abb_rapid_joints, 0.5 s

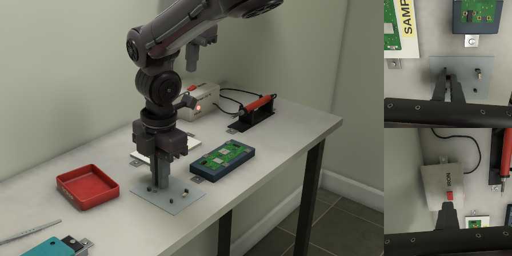R joints 84 14 -111 59 -66 2 66, 594 -115 933, 7 -2 -100, -95 31 -7, 0. L joints 68 31 -106 64 -58 -6 11, 519 223 816, 0 0 -100, -92 39 0, 8. Torso joints 858. Base. Camera 153 960 1358, 33 -82 -46, -92 -38 1
T_ROB_R: MoveAbsJ [84.2,14.0,-110.7,58.8,-66.1,2.4,65.6], vmax, fine, tool0;
T_ROB_R: g_MoveTo 0.0;
T_ROB_L: MoveAbsJ [68.4,30.8,-105.9,64.4,-57.6,-5.6,11.4], vmax, fine, tool0;
T_ROB_L: g_MoveTo 8.4;
Set_torso [858.5];
Set_base [0.0,0.0,0.0];

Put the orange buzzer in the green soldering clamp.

T_ROB_R: MoveAbsJ [84.2,14.0,-110.7,58.9,-66.1,2.4,65.6], vmax, fine, tool0;
T_ROB_L: MoveAbsJ [69.2,31.6,-105.3,66.4,-58.8,-6.3,12.7], vmax, fine, tool0;
T_ROB_L: g_MoveTo 5.4;
